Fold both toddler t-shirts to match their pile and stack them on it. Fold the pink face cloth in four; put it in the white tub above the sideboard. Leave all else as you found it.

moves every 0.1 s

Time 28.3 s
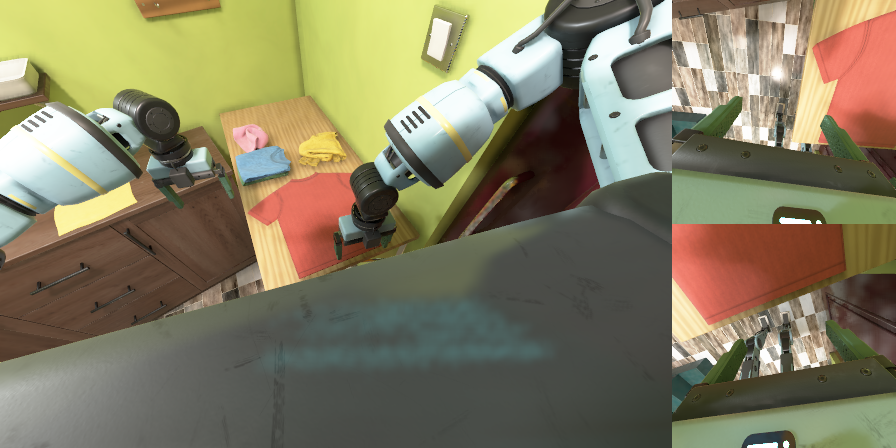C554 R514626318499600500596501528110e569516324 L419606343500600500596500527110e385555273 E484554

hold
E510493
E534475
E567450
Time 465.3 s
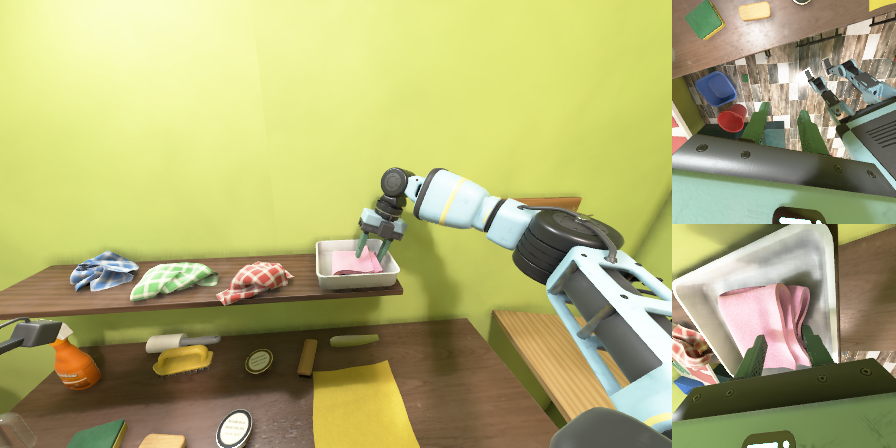C522 R521582383470595498595530506050e585543324 L417587272500600500592499461040e362560225 E478522

R506500500501500494500
R505500500500500495500
R502500500500500497500
R500500500
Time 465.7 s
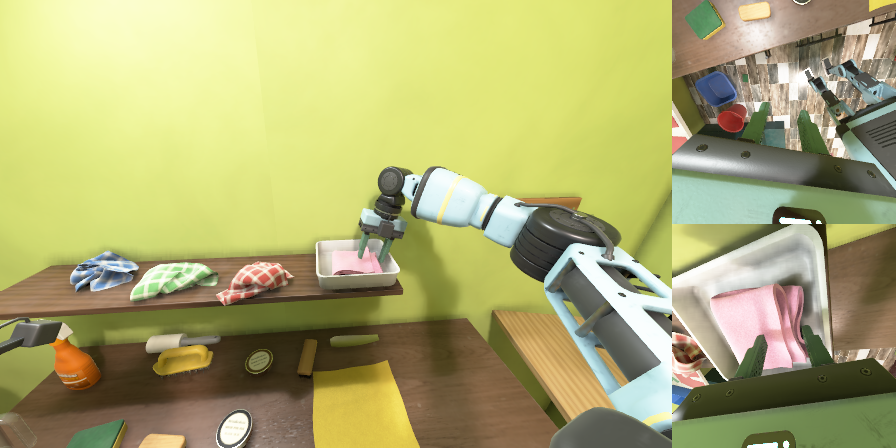C522 R522582383476597499597525506050e584542325 L417587272500600500592499461040e362560225 E478522

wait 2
R500499500
R501493500500500499500
R502486500500500498500
R502481500500500498500
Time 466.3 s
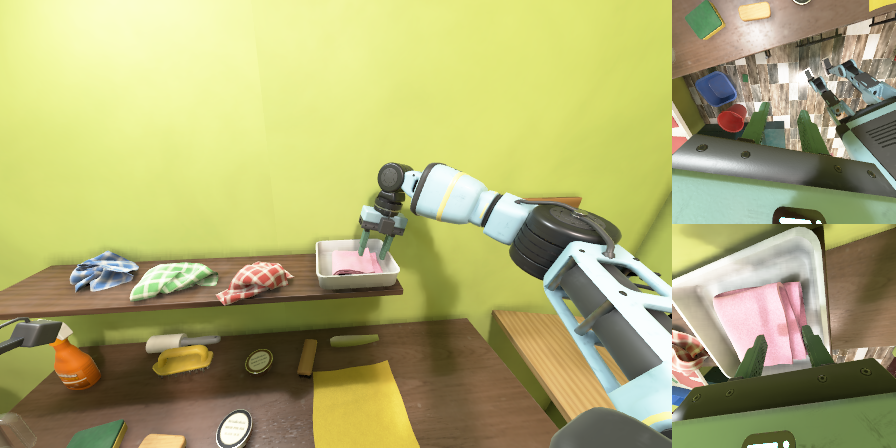C522 R522579383477597499597523506050e583540324 L417587272500600500592500461040e362560225 E478522

R502478500500500498500
R501476500500500497500
R500476498500500496500
R499477496501500496500e491484498
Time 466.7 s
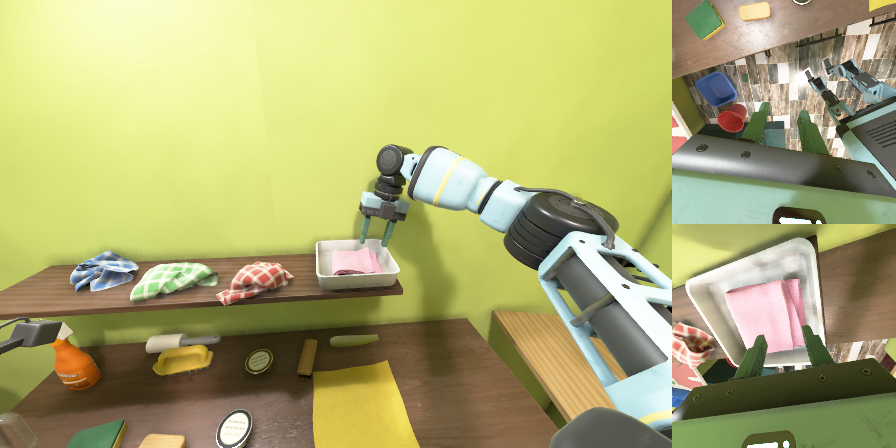C522 R523569383481598498598519506050e580535324 L417587272500600500592500461040e362560225 E478522

R499478495501500496500e493484497
R500481494500500497500
R499487495499500497500
R499491497
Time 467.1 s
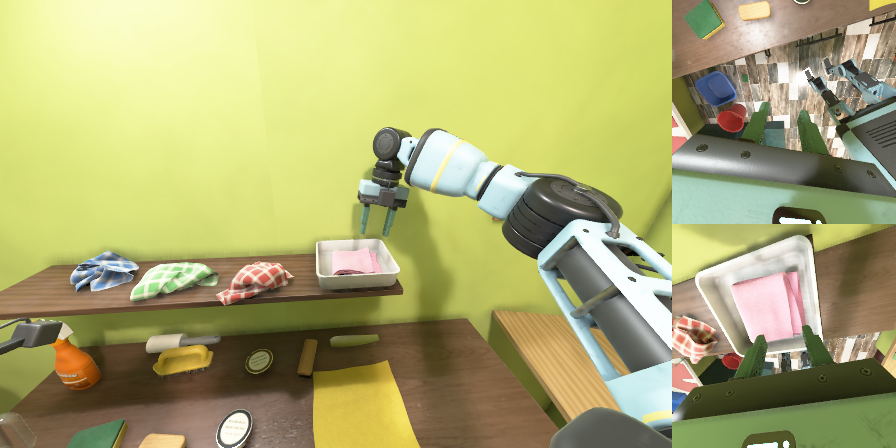C522 R523561380486599499599514506050e577530323 L417587272500600500592499461040e362560225 E478522

hold
hold
hold
hold
hold
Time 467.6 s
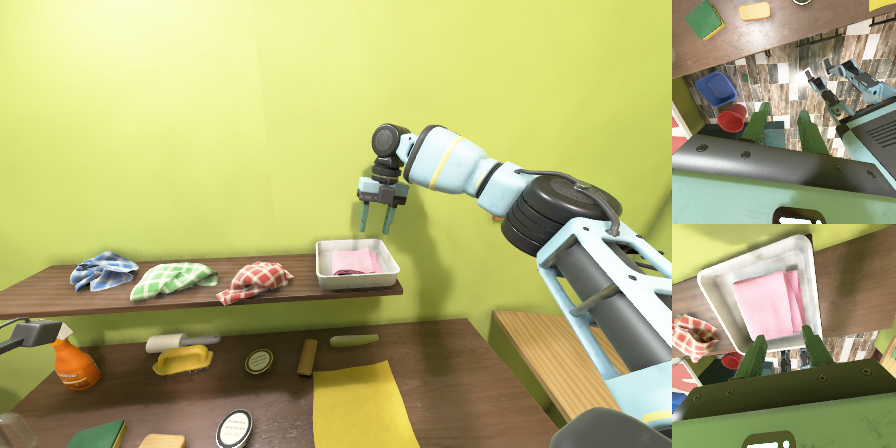C522 R522560380486599499599514506050e577530323 L417587272500600500592500461040e362560225 E478522

R497500499500500500460
R494500498501500499460
R491501497501500499467
R490502497500500499500
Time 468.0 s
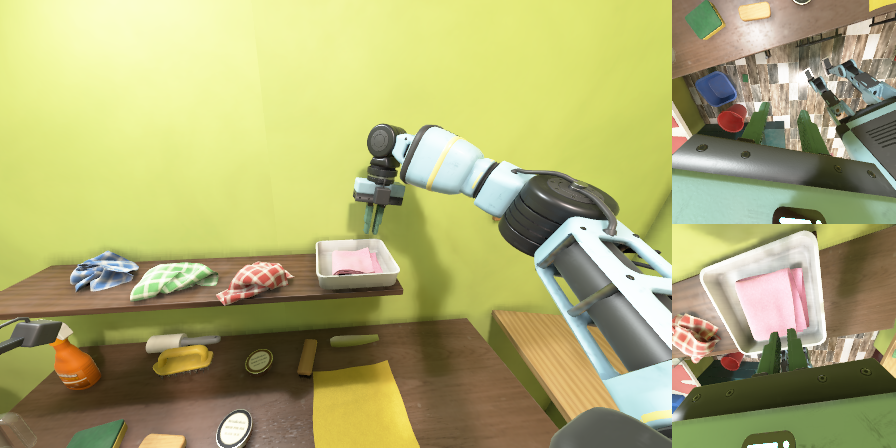C522 R520561379487599500599513506011e576530323 L417587272500600500592500461040e362560225 E478522

R490503497
R490503497500500499500
R489503497
R489504497500500498500
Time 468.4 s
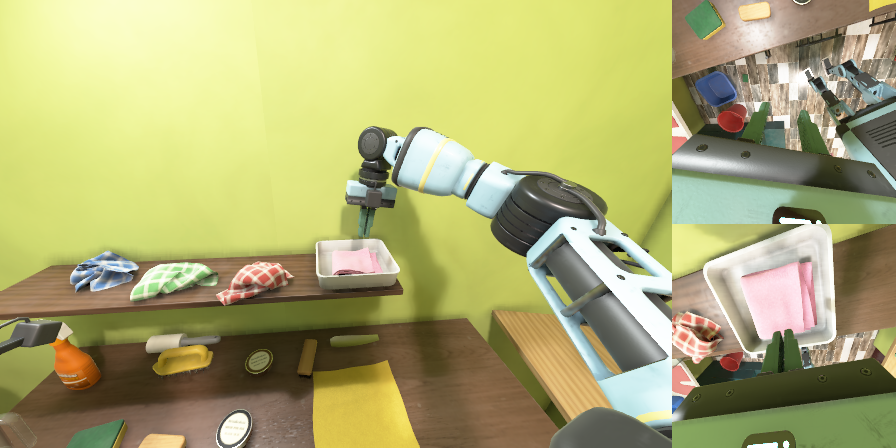C522 R515562378489599499599511506004e573530324 L417587272500600500592500461040e362560225 E478522

R489505497500500498500
R489506497500500498500
R489507496
R489507496500500499500
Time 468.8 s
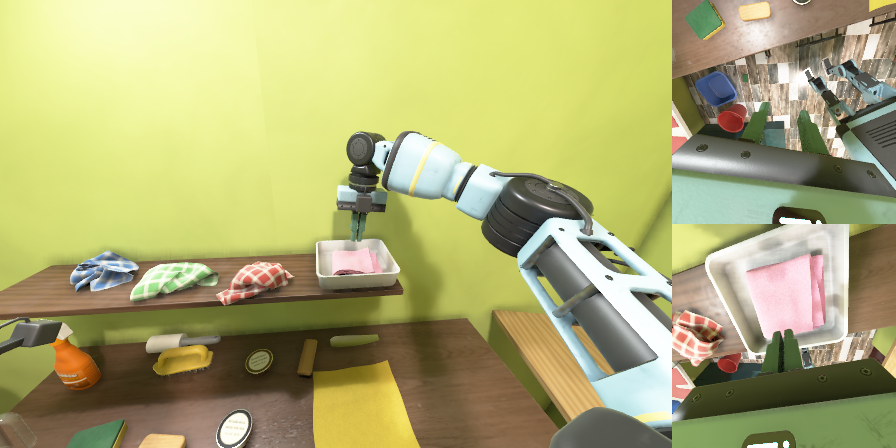C522 R510565376491600499599509506004e570530325 L417587272500600500592500461040e362560225 E478522

R490507497500500498500
R491507497
R490509497500500498500
R490511497e494500500
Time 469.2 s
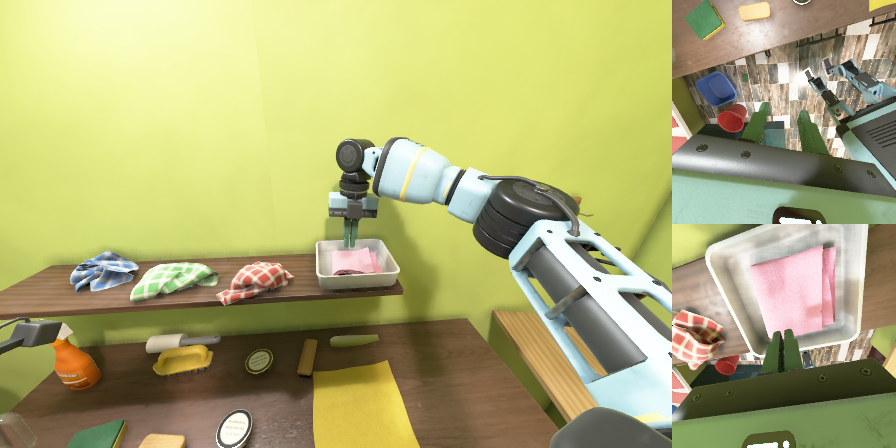C522 R506568375494600499600506506004e567531326 L417587272500600500592500461040e362560225 E478522

R491512497500500499500
R492512498501500499500
R494514498500500498500
R497514499
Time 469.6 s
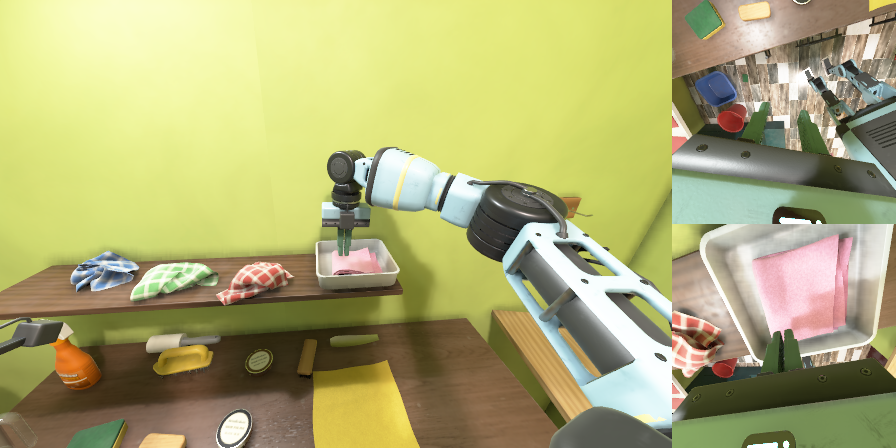C522 R503574374496600499600504506004e564533326 L416587273500600500592499461040e362560225 E478522

R499513500
R501514500
R502513500
R502512500
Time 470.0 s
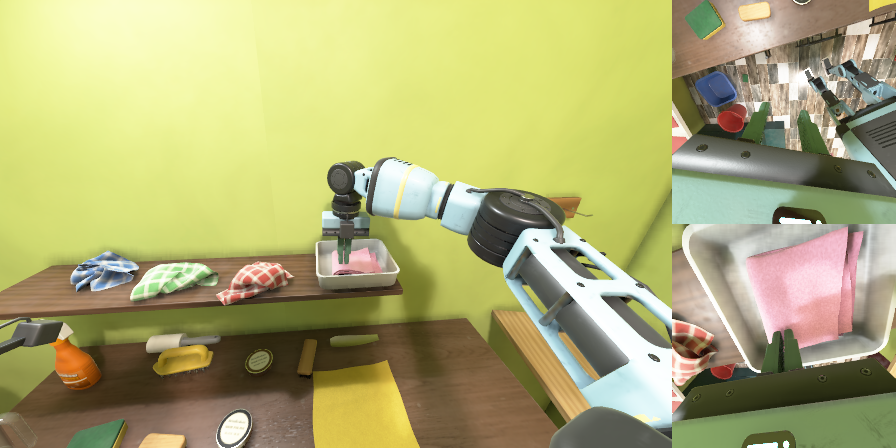C522 R503580374496600500600504506004e566535327 L416587273500600500592499461040e362560225 E478522

R503511500
R505510500
R506508501
R505506500
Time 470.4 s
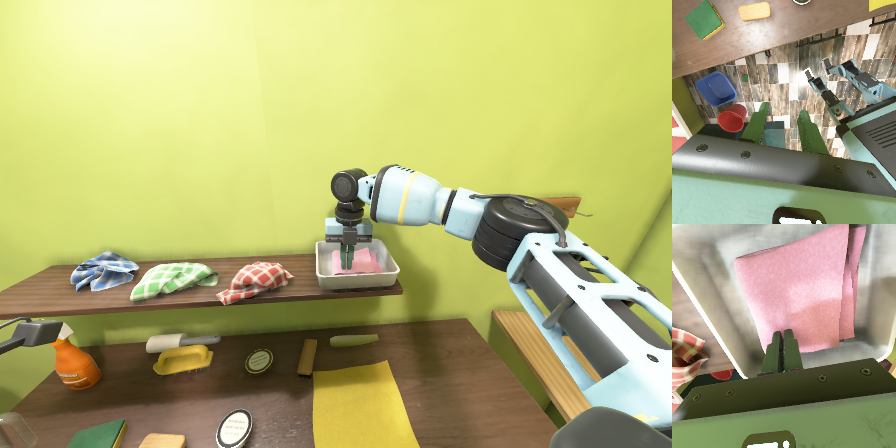C522 R505584374496600499600504506004e568538327 L416587273500600500592500461040e362560225 E478522

R503504500
hold
hold
hold
R501501500
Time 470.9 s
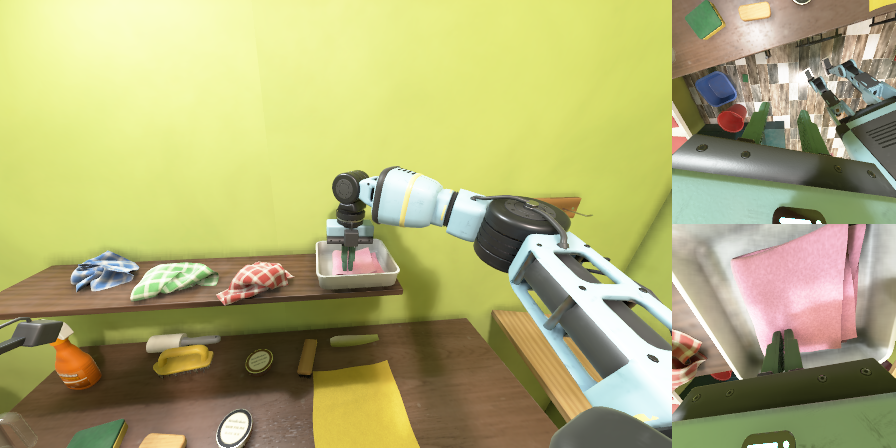C522 R506585374496600499600504506004e569538327 L416587273500600500592499461040e362560225 E478522

R503501500
R504502501
R503502501
hold
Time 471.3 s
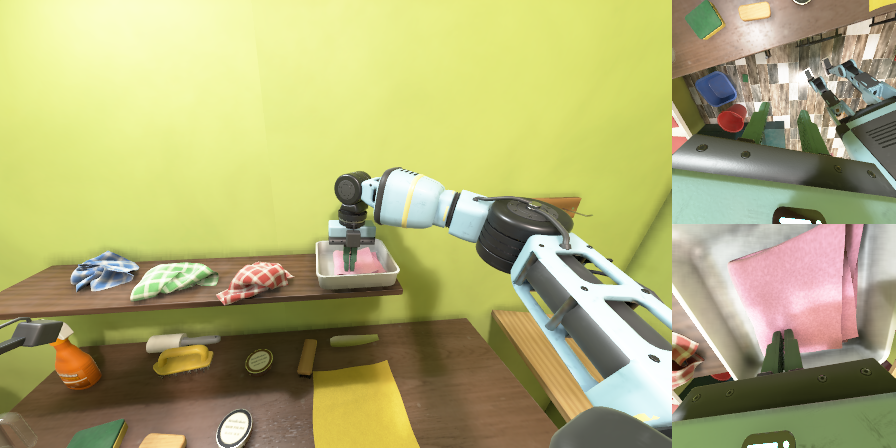C522 R507585375496600500600504506004e570538327 L416587273500600500592499461040e362560225 E478522

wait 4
R501501499
hold
hold
hold
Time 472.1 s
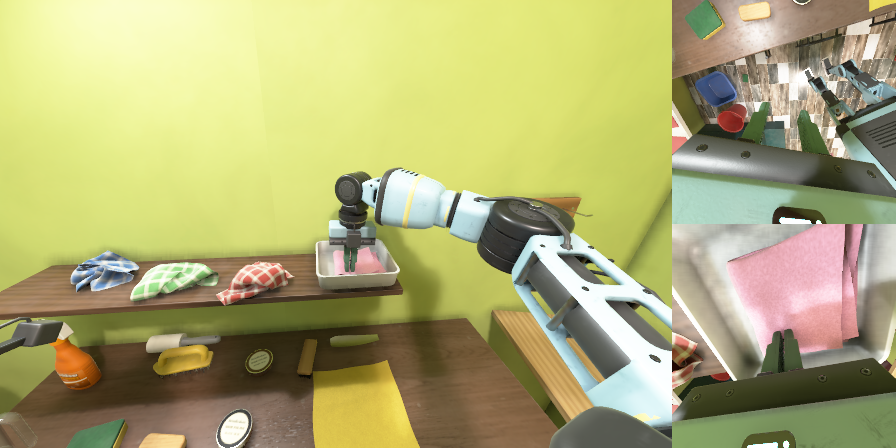C522 R507585374496600500600504506004e570538327 L416587273500600500592499461040e362560225 E478522

R500494500
R501486500
R501481500e498488498
R502478501
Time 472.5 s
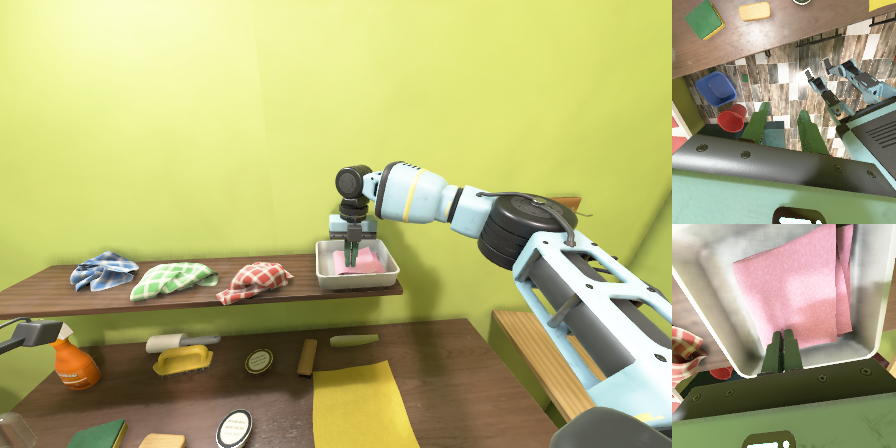C522 R508580374496600500600504506004e570536326 L416587272500600500592500461040e362560225 E478522

R503477501
R505476501500500501500
R507477502
R509478504500500501500
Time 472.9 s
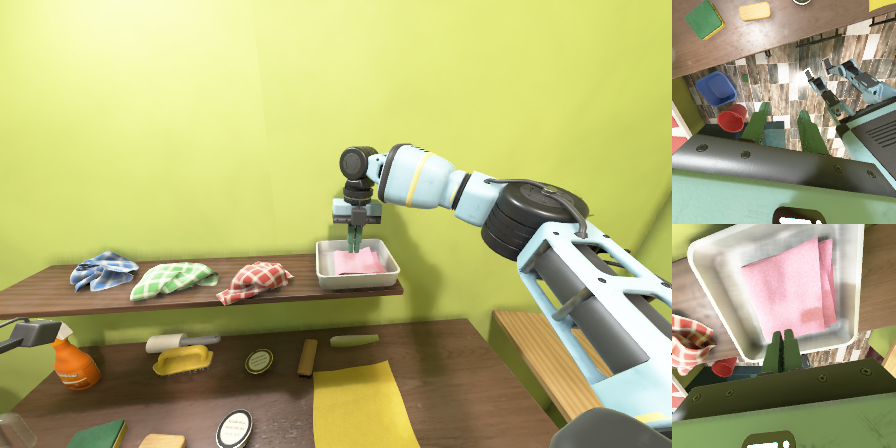C522 R510570375495600500600505506004e570532325 L417587272500600500592500461040e362560225 E478522

R509480504500500501500
R510482504500500501500
R510485505500500501500
R509488504500500501500
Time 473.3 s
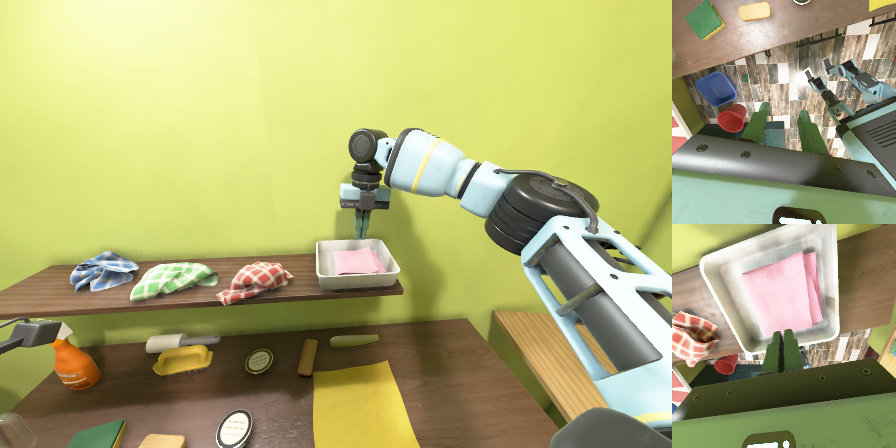C522 R514562376494600500600506506004e571529324 L417587272500600500592500461040e362560225 E478522

R505493502
hold
hold
R503497491500500500540 L500500500500500500540
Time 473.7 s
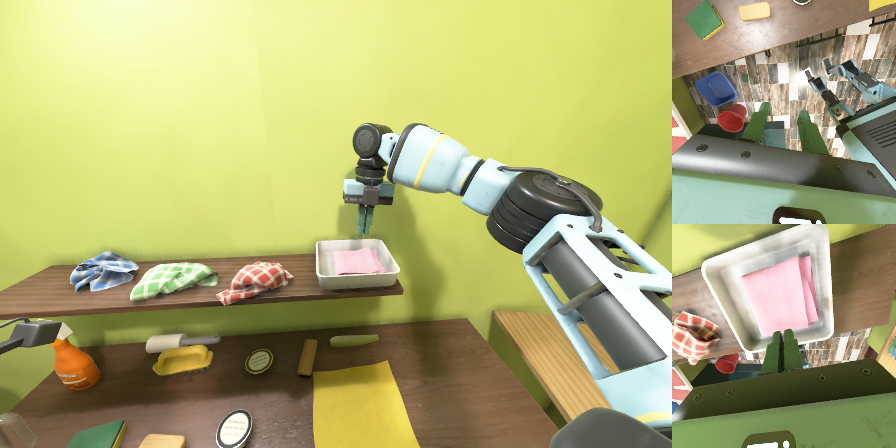C522 R515560377493600500600507506004e571528324 L417587272500600500592499461040e362560225 E478522

R507492482500500500540e518494494 L500500500500500500540
R510489476500500500540e522492492 L501500500500500500540
R511489473500500500540 L500500499500500500539
R511491470499500500540
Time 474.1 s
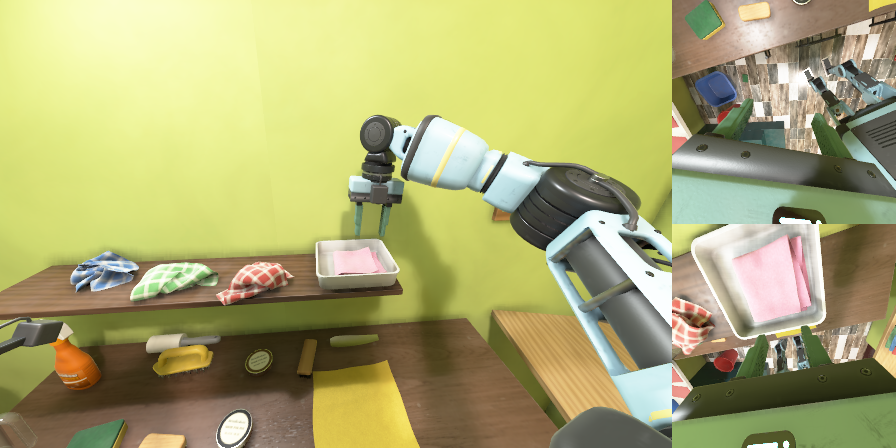C522 R519557368493600500600507506054e580526321 L416587272500600500592499461089e362560225 E478522

R512490468499500500540
R512493466500500500532
R512495466500499500500
R513498465499497500500e524500489
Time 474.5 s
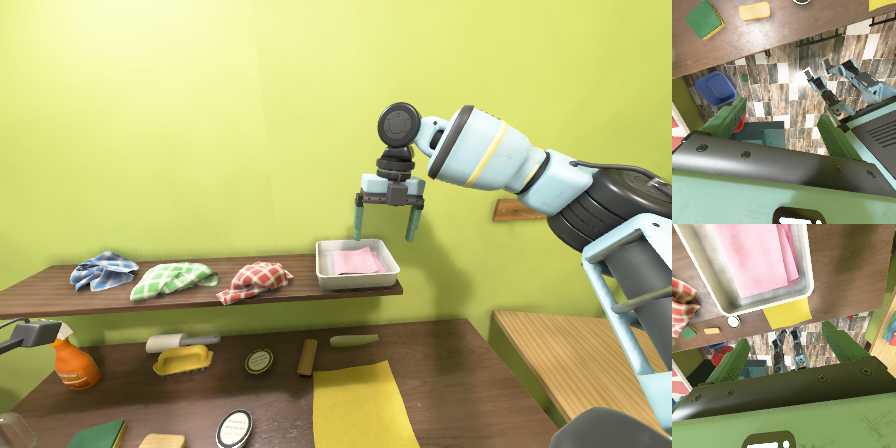C522 R524553353493600500600507507100e591526317 L416587272501600500592499461099e362560225 E478522

R512500465499496500500e523499488
R512501465499495500500
R512501465499494500500
R511502467499495500500
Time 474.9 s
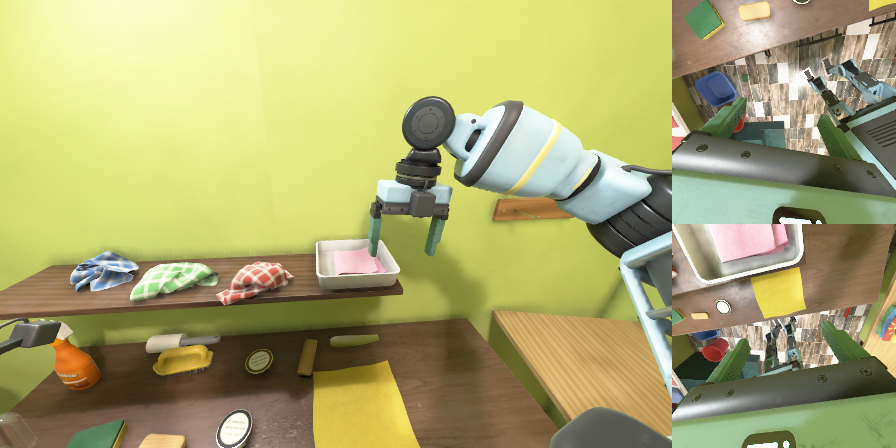C522 R529553340493600500599507513100e601527312 L416587272501600500592499461099e362560225 E478522

R510503468499495500500
R510504470499495500500
R509504472500495500500
R508505476500496500500
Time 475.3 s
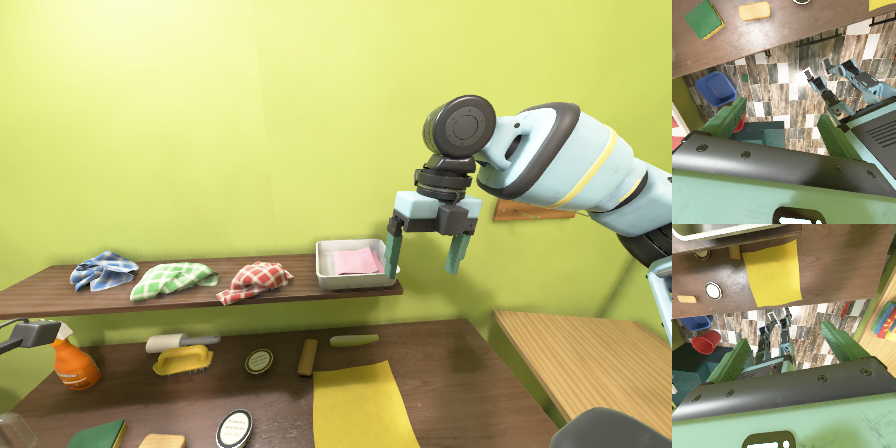C522 R534555325493600499598507521100e607530308 L416587272501600500592499461099e362560225 E478522

R507507478499497500500
R506507481499497500500
R505506484499497500500
R503503491
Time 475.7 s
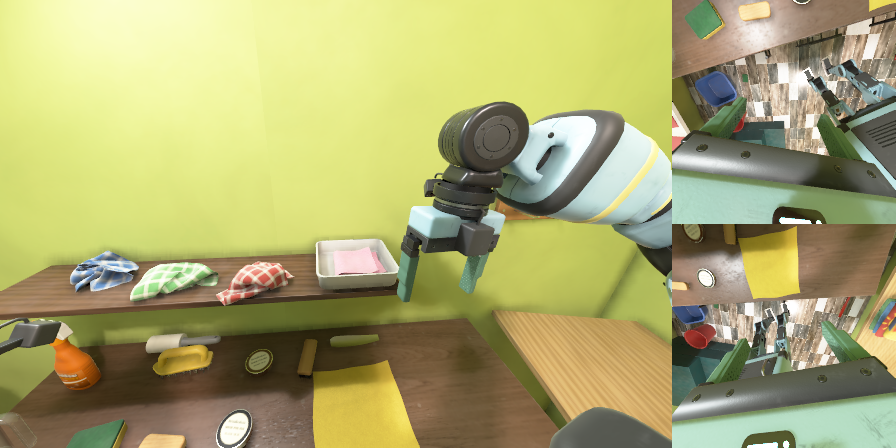C522 R536558317493600498597507525100e611532306 L416587272500600500592499461099e362560225 E478522

R501501497
hold
hold
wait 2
L501500500
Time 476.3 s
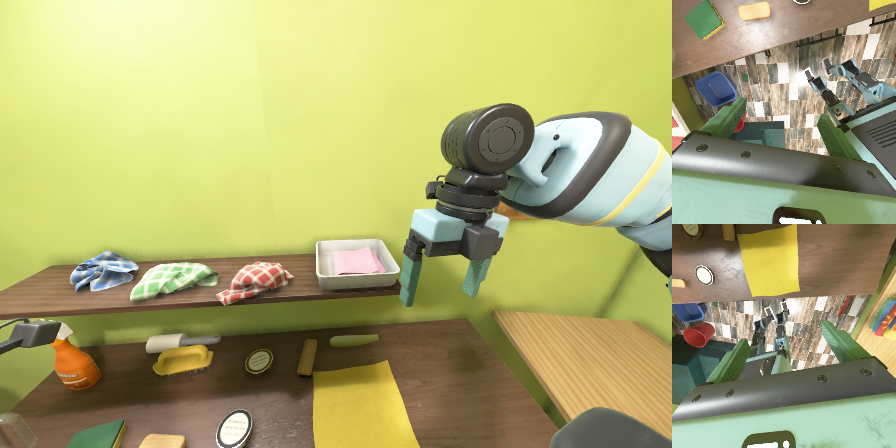C522 R537558316493600498596507526100e612532306 L416587272500600500592499461099e362560225 E478522

hold
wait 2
E492501
E469506
E436512
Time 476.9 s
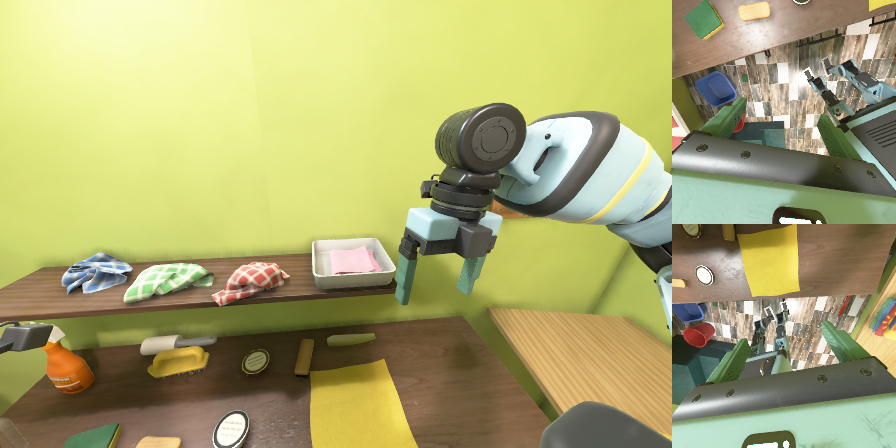C522 R533558317493600498595507529100e609532310 L415586269500600500593499464099e362560220 E476522

E403519
E379524
E369526
E376525
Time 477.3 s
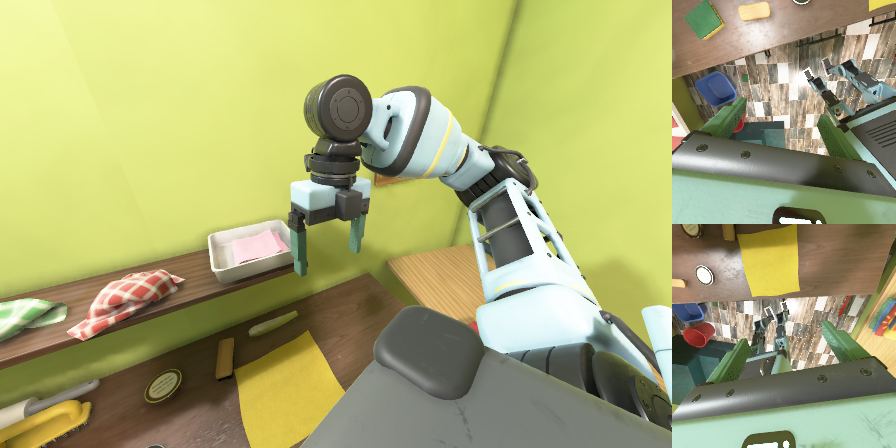C528 R489556323495600495573507568100e560530350 L404584227501600500600499509099e379558160 E450528

E397521
E431514
hold
hold
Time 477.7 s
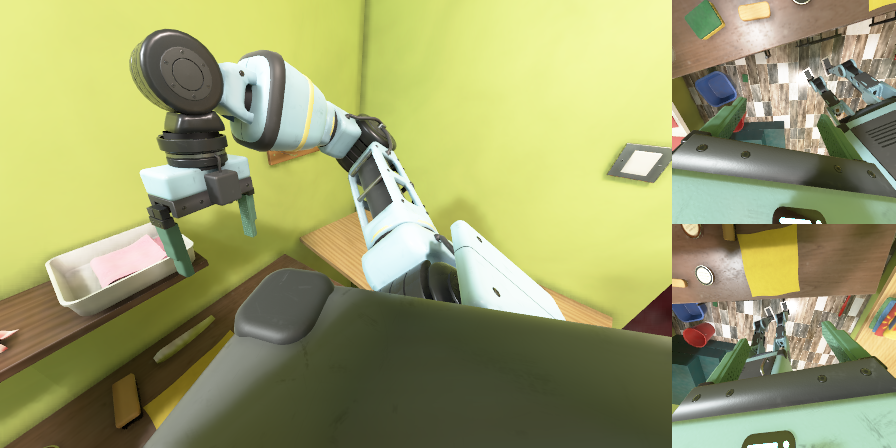C532 R455554313497600493544507590100e512528364 L410582194501600500590499544099e410556122 E429532

L500500501
hold
hold
hold
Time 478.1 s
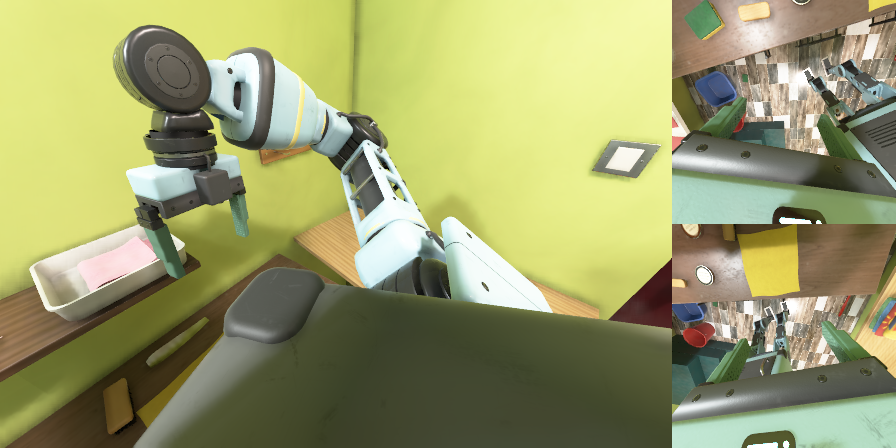C532 R454554313497600493542507590100e510528364 L410582193501600500589499546099e411556121 E428532

hold
hold
hold
hold
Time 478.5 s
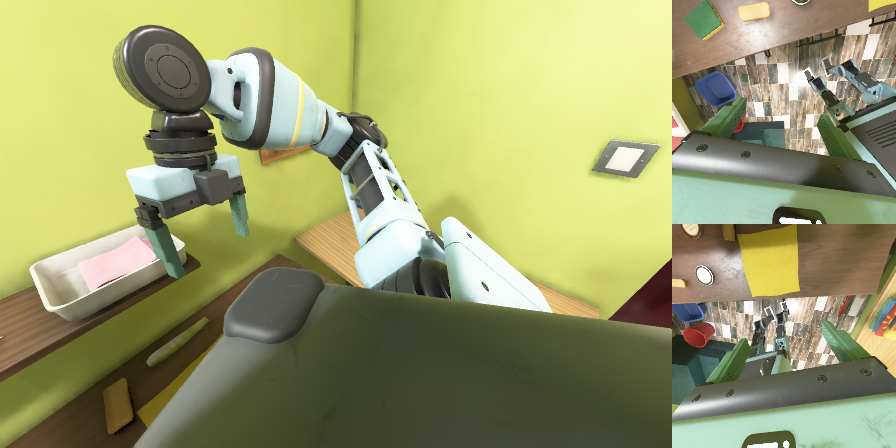C532 R454554313497600493542507590100e510528364 L410582193501600500589499546099e411556121 E428532

hold
hold
hold
hold
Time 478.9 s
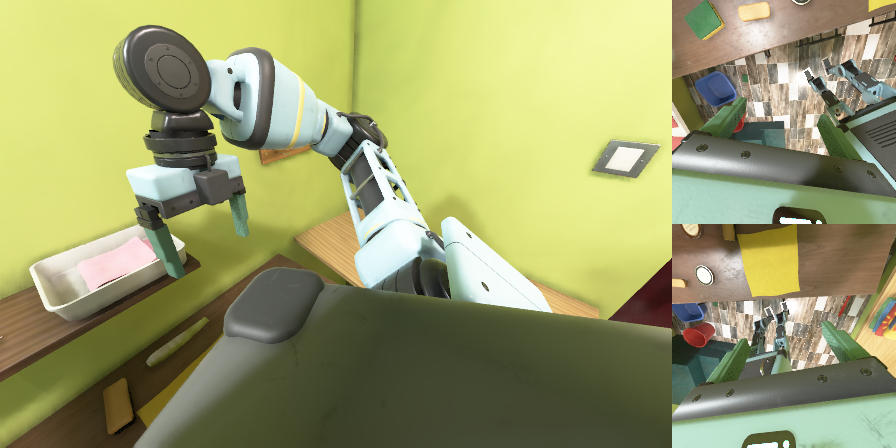C532 R454554313497600493542507590100e510528364 L410582193501600500589499546099e411556121 E428532

done
